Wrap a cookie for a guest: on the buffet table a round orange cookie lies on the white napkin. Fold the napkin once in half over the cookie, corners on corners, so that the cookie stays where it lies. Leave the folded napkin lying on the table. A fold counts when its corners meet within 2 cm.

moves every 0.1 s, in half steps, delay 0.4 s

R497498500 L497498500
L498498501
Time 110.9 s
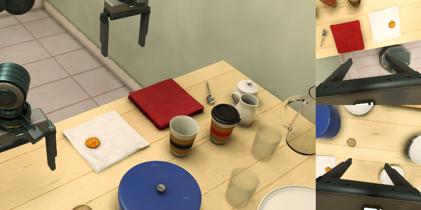C539 R444684403500600500419500441128e360633402 L492667527500600500419500441128e480598611

hold
L499498506500498500500
R497498502 L500500507498496501500
L503502510497494500500
L507504512497494500500e500512513
L508506517496494501500e496512515
L509508518497492502500
L510510520495490504500
L510512520495490504500
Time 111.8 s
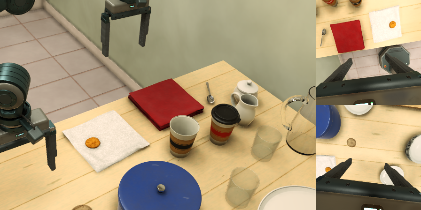C539 R444684403500600500419500441128e360633402 L493668528499600499420499440128e480599613

L513516520495490504500e501532522
L511518522495488504500
L510522520495488504500
L509524518495488506500
L509528516495490506500e504546519
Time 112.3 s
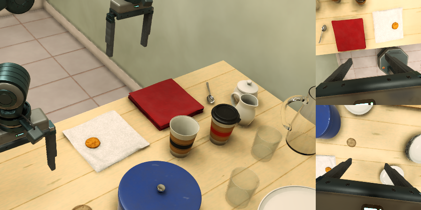C539 R444684403500600500419500441128e360633402 L495670531498600496424496435128e479604618

L510530513495490506500e508552517
L507534510495490506500e510556513
L504534505493490508500e510560513
L502538499493492508500e513566508
L500538493494494509500e517564500
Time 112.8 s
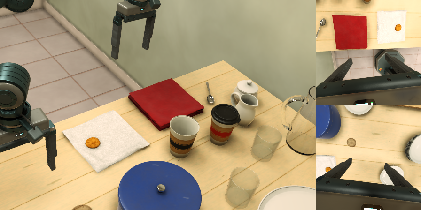C539 R444684403500600500419500441128e360633402 L498675535494599491430490429128e479613623

L499540488496494508500e521568492
L497540482496496508500e524568485
L495538476496498508500e524566482
L494536472e526564478
L492534466498500507500e527558470
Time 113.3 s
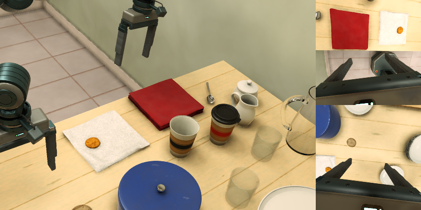C539 R444684403500600500419500441128e360633402 L499683536489598485436482425128e481625626

L491532462e529552466
L491530457498502504500
L489526456500504503500
Re504502505 L488524454501506502500e529536451
Re502502503 L490520453501506502500e529528449
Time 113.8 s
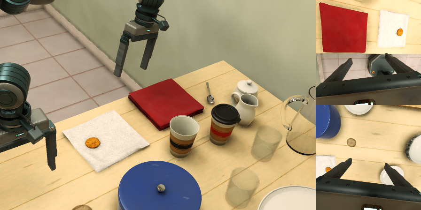C539 R444684403500600500419500441128e360633402 L499692531484597483439476425128e485638623

L491514452502506499500e529520449
Re506502505 L491510452503508498500e527514445
L491508454502508496500e527508445
L494504455504508495500e525504447
L495500456505508494500e526498444
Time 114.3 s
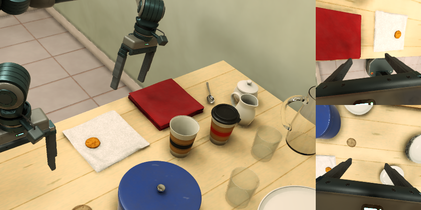C539 R444684403500600500419500441128e360633402 L497698521480597483437474427128e491646614

Re504502502 L495498459505506494500e522492446
L497496462504506492500e520488450
L499492466504506492500e518486454
Re505504504 L500492470506506491500e515484456
L500490473506504491500e512482459
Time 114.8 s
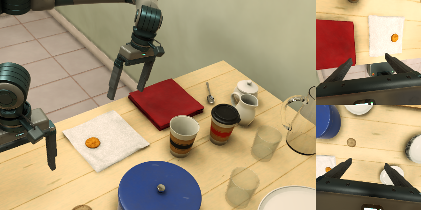C539 R444684403500600500419500441128e360633402 L497701511482597487432478430128e496648603

L501490474504504489500e511482462
L502488479503504490500e508478467
L502488483504504492500e508480467
L502488486504504492500e507482475
L503490488e505486474
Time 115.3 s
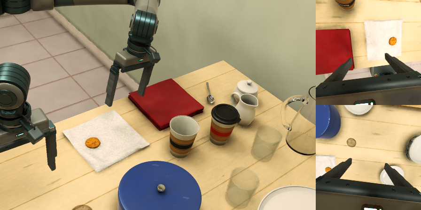C539 R444684403500600500419500441128e360633402 L497700504487599491428485432128e500644594

L502490489502502493500e504484482
L501492492e503488480
L501492494502500496500e502488483
L500494497
hold
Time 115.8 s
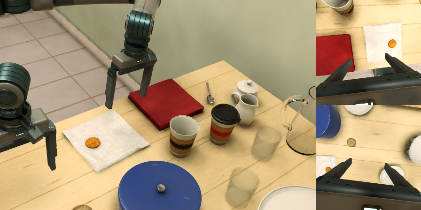C539 R444684403500600500419500441128e360633402 L498698500493600495426491434128e502640588

hold
hold
hold
hold
L496496501
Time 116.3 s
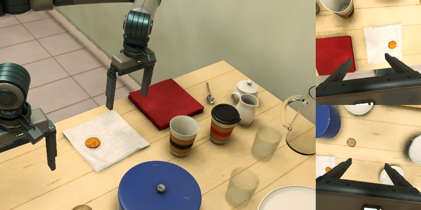C539 R444684403500600500419500441128e360633402 L499697498495600496425494434128e502638586

hold
hold
L496496501
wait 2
L500518490500500500460
L504540482500500500460
L507564475502500499460
L508576474499500498460
L505582479499500498460
L503578488499500498486
L501560494
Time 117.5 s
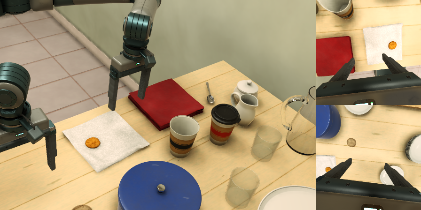C539 R444684403500600500419500441128e360633402 L499700497495600496426494434092e502639585

L499544498
L497528500
L497520500
hold
hold
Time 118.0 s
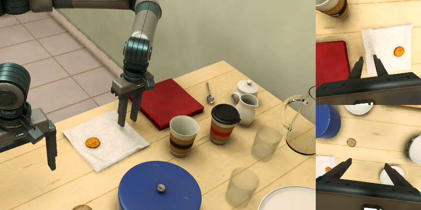C539 R444684403500600500419500441128e360633402 L500716493495600496426494434039e503644581

hold
L495504496498500501493
L492504496498500501487
L488502491
L487502492500500500493
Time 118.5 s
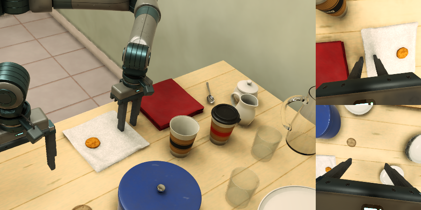C539 R444684403500600500419500441128e360633402 L500720493496600496425495434039e503645580

L486502491
L488502494500500500494
L491502494
L492502496500500500493
L491502494500500500493
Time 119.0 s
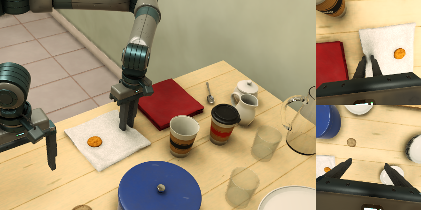C539 R444684403500600500419500441128e360633402 L499720492496600496425494434020e503645580

R497498500 L489504496
hold
L494502499
L496500501
L496498501e502496496
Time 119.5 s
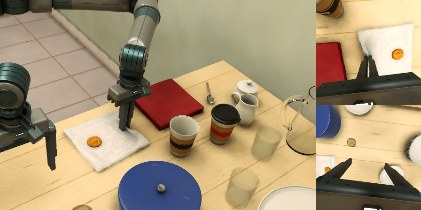C539 R444684403500600500419500441128e360633402 L498720491496600496426494433006e504645578

L496490501e498490494
L494478499
L492462496502500499500
L490448493504500495500
L484442489507500492500
L479444485510500490500
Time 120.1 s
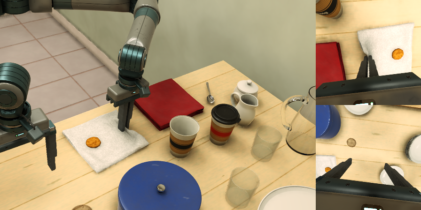C539 R444684403500600500419500441128e360633402 L497720490496600496426494434006e504645578

L483460488
hold
hold
hold
hold
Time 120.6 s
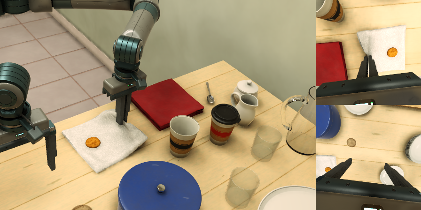C539 R444684403500600500419500441128e360633402 L496711489499600498425498433006e504641574

L487488492507500490500
L477478482514500482500
L463472470523502473500
L455474466527502470500
L449480461529500466500e482458349
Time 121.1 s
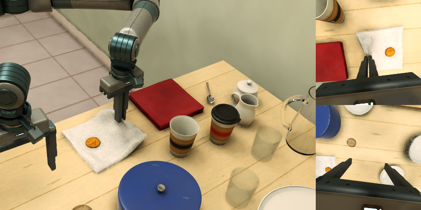C539 R444684403500600500419500441128e360633402 L494708488501600501425502433006e504640571

L443488457529500466500e469442341
L441498454528500467500e452432331
L438508454528500467500e438432329
L439520455526500468500e425444332
L443530457526500471500e416462336
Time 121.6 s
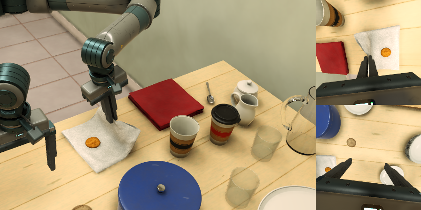C539 R444684403500600500419500441128e360633402 L487704482518597517427525436005e504634550

L450542463524500472500e415484352
L459548468521500475500e423512373
L469544478514500482500e445530409
L480534487509500488500e466530443
L491518494
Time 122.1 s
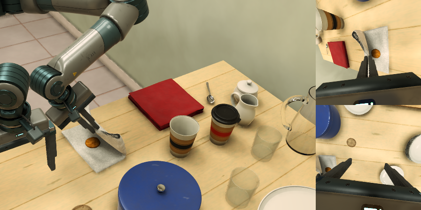C539 R444684403500600500419500441128e360633402 L475706472541584536437554444005e491621514

hold
hold
R498498501
hold
hold
